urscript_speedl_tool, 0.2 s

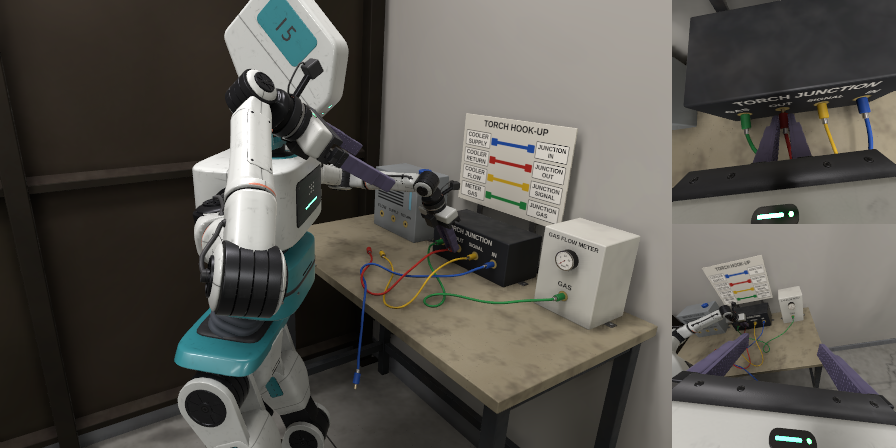R 62 185 872, 73 50 47, 37 29 -88, 128. L 382 577 1466, 43 87 26, 51 1 -86, 16. Base. Camera 1470, 0 33 95, 100 -1 0

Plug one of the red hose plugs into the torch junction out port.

speedl(in_tool([0.000, 0.000, 0.000, 0.00, 0.00, 0.00]), a=5) # right
rq_move(0) # right
speedl(in_tool([0.000, 0.000, 0.002, 0.00, 0.00, 0.00]), a=5) # left
rq_move(254) # left
set_base([0.000, 0.000, 0.00])
